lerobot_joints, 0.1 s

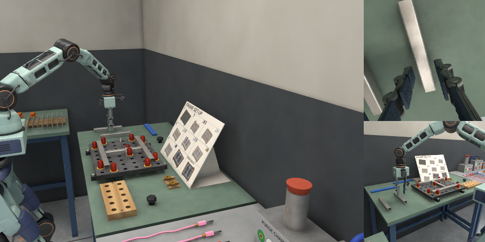R joints -24 57 19 72 -20 54 49, 530 352 871, -1 -1 -100, -5 -100 1, 37. Torso joints 390. Base. Camera 215 -1489 1454, 37 88 -29, 92 -39 -1
{"j1.pos": -24.3, "j2.pos": 57.3, "j3.pos": 18.9, "j4.pos": 72.1, "j5.pos": -19.6, "j6.pos": 54.3, "j7.pos": 49.4, "grip.pos": 26, "t1.pos": 389.6, "forward.pos": 0.0, "left.pos": 0.0, "turn_left.pos": 0.0}

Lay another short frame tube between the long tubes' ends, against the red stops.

{"j1.pos": -24.3, "j2.pos": 57.7, "j3.pos": 18.9, "j4.pos": 72.2, "j5.pos": -19.8, "j6.pos": 53.3, "j7.pos": 49.5, "grip.pos": 26, "t1.pos": 389.8, "forward.pos": 0.0, "left.pos": 0.0, "turn_left.pos": 0.0}
